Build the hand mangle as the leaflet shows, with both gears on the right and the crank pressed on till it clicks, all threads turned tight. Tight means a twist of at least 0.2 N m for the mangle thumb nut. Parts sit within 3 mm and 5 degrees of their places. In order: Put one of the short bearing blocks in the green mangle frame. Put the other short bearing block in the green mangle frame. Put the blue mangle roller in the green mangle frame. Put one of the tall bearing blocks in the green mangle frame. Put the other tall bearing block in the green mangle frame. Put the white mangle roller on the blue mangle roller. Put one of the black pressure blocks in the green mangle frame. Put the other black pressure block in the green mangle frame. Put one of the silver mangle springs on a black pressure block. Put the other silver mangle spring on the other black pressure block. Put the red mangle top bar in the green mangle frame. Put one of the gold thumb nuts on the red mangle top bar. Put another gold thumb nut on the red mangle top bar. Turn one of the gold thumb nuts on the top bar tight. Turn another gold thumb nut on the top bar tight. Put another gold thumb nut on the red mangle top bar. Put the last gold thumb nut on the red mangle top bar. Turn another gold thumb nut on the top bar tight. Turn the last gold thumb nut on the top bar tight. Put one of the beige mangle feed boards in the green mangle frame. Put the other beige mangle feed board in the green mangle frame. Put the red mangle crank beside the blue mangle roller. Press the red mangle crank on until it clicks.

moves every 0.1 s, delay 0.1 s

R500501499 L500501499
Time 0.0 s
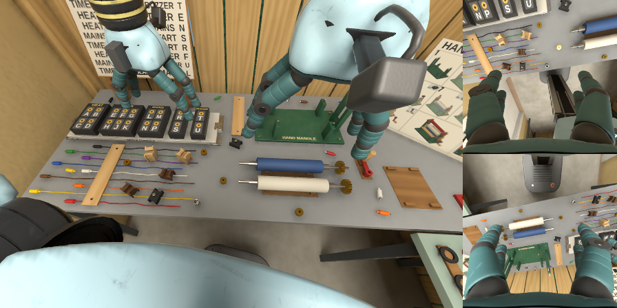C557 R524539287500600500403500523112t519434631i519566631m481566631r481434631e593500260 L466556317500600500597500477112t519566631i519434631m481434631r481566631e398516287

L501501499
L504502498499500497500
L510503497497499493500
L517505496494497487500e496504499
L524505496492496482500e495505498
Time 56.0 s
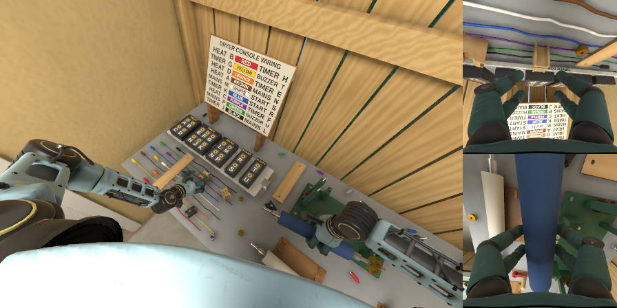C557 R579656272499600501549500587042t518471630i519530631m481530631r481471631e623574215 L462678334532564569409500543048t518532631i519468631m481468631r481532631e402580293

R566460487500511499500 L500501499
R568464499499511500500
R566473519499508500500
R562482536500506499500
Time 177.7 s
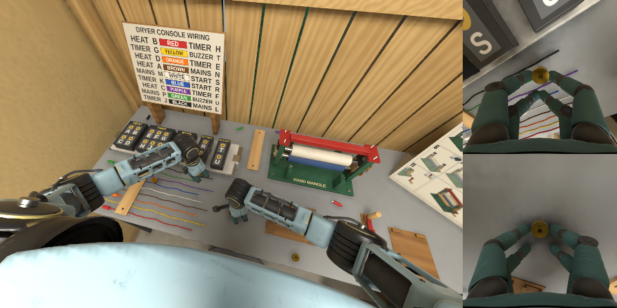C557 R507682299500600501471499596026t519479631i519521631m481523631r481478631e569606259 L464670333500600500573500431020t518519631i519482631m481494631r481505632e410597282

Rt500505500i500494500m500496500r500504500
Rt500503500i500497500m500496500r500504500
Rt500500499i500500499m500496500r500504500
Rm500496500r500504500
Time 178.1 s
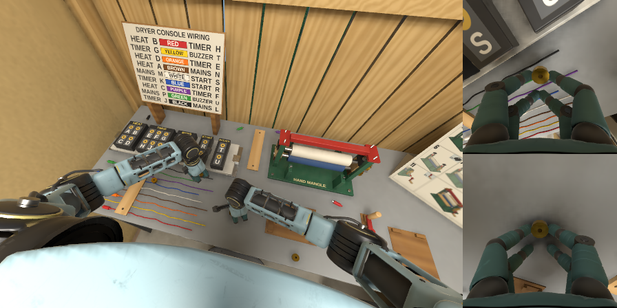C557 R507682299500600501471499596023t519481632i519520632m481518631r481482631e569606259 L464670333500600500573500431020t518519631i519482631m481494631r481505632e410597283

Rm500496500r500504500
Rm500496500r500504500
Rt500499500m500496500r500504500
Rm500496500r500504500
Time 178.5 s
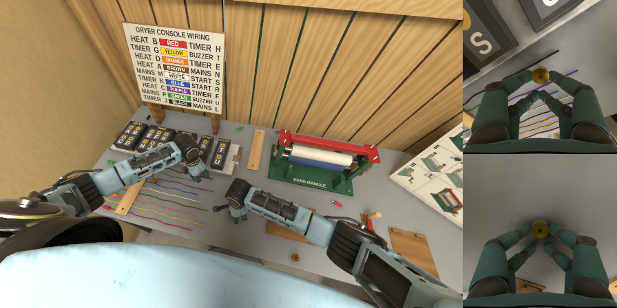C557 R507682299500600501471499596024t519480631i519520631m481514631r481487631e569606259 L464670333500600500573500431020t518519631i519482631m481494631r481505632e410597282

Rm500501500r500502500
Rt500503500i500495499m500497499r500503499
Rt500507498i500490497m500492497r500508497
Rt500509497i500486495m500488495r500511495
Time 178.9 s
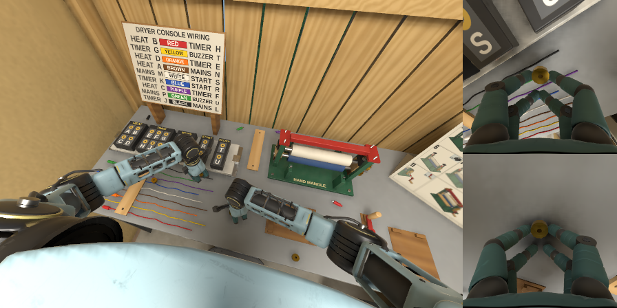C557 R507682299500600501471499596022t519481631i519519631m481511630r481491630e569606259 L464670333500600500573500431020t518519631i519482631m481494631r481505632e410597282

hold
Rt500508498i500487496m500493497r500507497
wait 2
R500490499 L513486505500505500500
R501478499 L526470512500511500500
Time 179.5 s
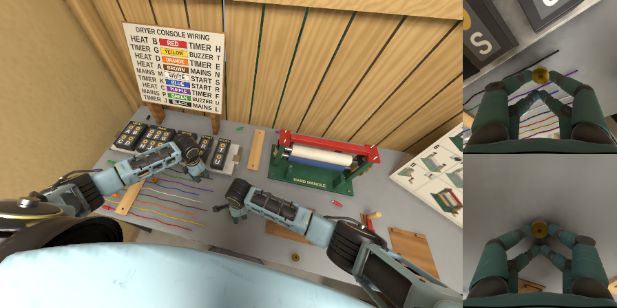C557 R507682299500600501471499596020t519482631i519518631m481507628r481494629e569606259 L464670333500600500573500431020t518519631i519482631m481494631r481505632e410597283

R508466499 L540454520500516500500
R519461498 L546447523500519500500
R536461497500501500500 L544449521500518500500
R550464495500502500500 L537457517500516500500
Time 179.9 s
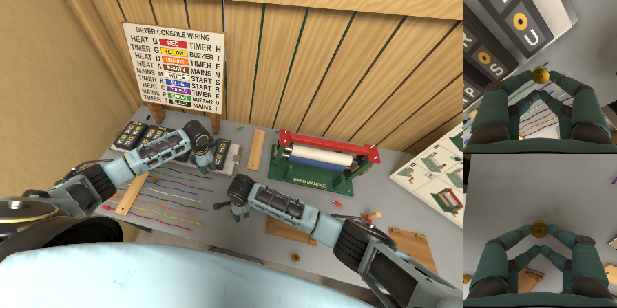C557 R510670298500600501471499596020t519482631i519518631m481507628r481494629e578604259 L477655340500600500559500419020t518519631i519482631m481494631r481505632e420596293

R560466495499503499500 L523473510501510500500
R564467494499503499500 L511487504
R565467495e553477482
R565467495500502499500e552473479 L500500500
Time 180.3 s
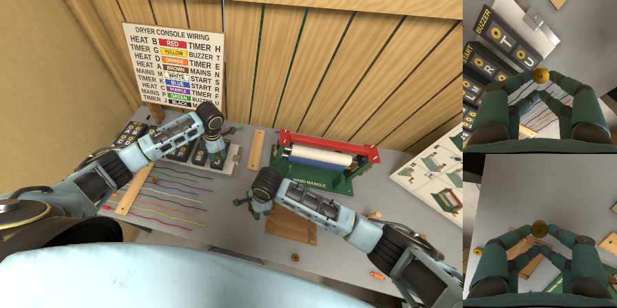C557 R530658297500600501474499597020t519482631i519518631m481507628r481494629e596599253 L485646344500600500549500413020t518519631i519482631m481494631r481505632e424594297

R565467495500503499500
R565467495499503500500
R565467494
R563468494499502500500
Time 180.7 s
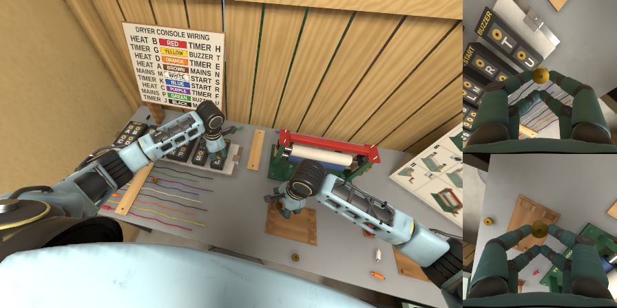C557 R552646296500600501477499597020t519482631i519518631m481507628r481494629e612588244 L485646344500600500549500413020t518519631i519482631m481494631r481505632e424594297

R556471495
R545477496500502499500
R528486498
R513494499
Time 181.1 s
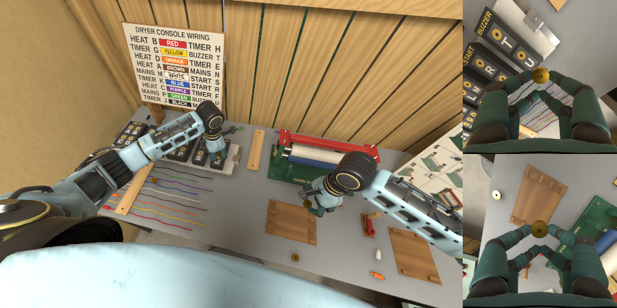C557 R571636295500600501479499598020t519482631i519518631m481507628r481494629e621578236 L485646344500600500549500413020t518519631i519482631m481494631r481505632e424594297

hold
hold
hold
hold
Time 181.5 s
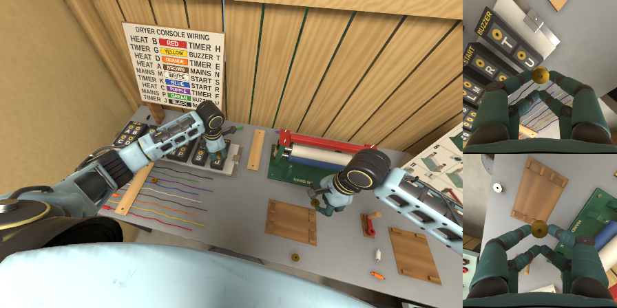C557 R573635295500600501479499598020t519482631i519518631m481507628r481494629e621577236 L485646344500600500549500413020t518519631i519482631m481494631r481505632e424594297

hold
hold
hold
R499501498
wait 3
B500499500
B504493500
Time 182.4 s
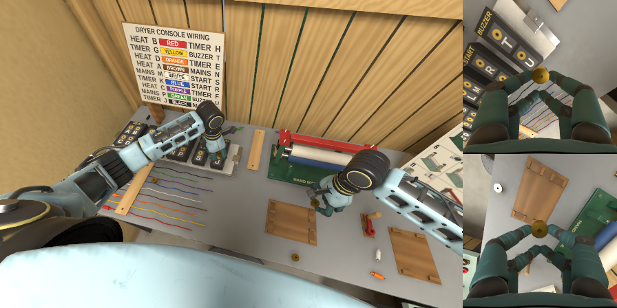C557 R573635295500600501479499598020t519482631i519518631m481507628r481494629e621577236 L485646344500600500549500413020t518519631i519482631m481494631r481505632e424594297

B510481500
B518466500
B524455500
B527449500
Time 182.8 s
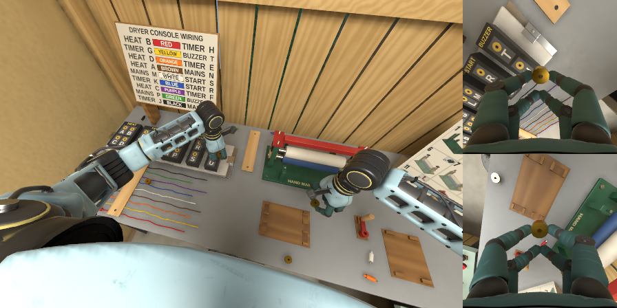C557 R573635295501600501479499598020t519482631i519518631m481507628r481494629e623577236 L485646344500600501549500413020t518519631i519482631m481494631r481505632e426594297

B528447500
B526450500
B523457500
B517468500
